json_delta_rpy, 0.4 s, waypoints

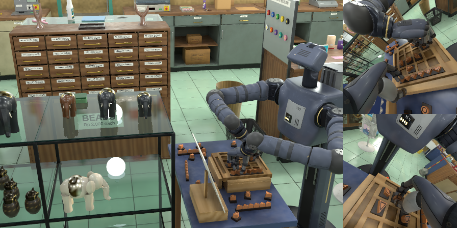R 371 24 865, -3 -1 -100, -93 36 2, 8, tips 15 35 124, 25 57 126, 6 59 125, -10 43 56, -22 42 51. L 511 127 889, 3 -2 -100, -1 100 -2, 25, tips 15 -27 124, 24 -67 126, 6 -67 125, -10 -40 66, -21 -39 59. Camera 1412 1379 1828, -38 -83 -41, -91 42 0

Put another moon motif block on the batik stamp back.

{"right": {"position": {"x": -0.9, "y": 0.2, "z": 2.0}, "rotation": {"roll": 0.1, "pitch": -0.1, "yaw": 0.0}, "grip": 0.07, "thumb": {"thumb_x": 0.0, "thumb_y": -1.1, "thumb_z": 0.1}, "index": {"index_x": 0.0, "index_y": 1.1, "index_z": 0.1}, "middle": {"middle_x": 0.0, "middle_y": 1.1, "middle_z": 0.1}, "ring": {"ring_x": -0.1, "ring_y": 0.2, "ring_z": 0.0}, "little": {"little_x": 0.6, "little_y": -0.8, "little_z": 0.8}}, "left": {"position": {"x": -0.1, "y": -0.1, "z": 0.2}, "thumb": {"thumb_x": 0.1, "thumb_y": 0.1, "thumb_z": 0.0}, "index": {"index_x": 0.0, "index_y": -0.1, "index_z": 0.0}, "middle": {"middle_x": 0.0, "middle_y": -0.1, "middle_z": 0.0}, "ring": {"ring_x": 0.0, "ring_y": 0.1, "ring_z": -0.3}, "little": {"little_x": 0.3, "little_y": 0.0, "little_z": -0.6}}}
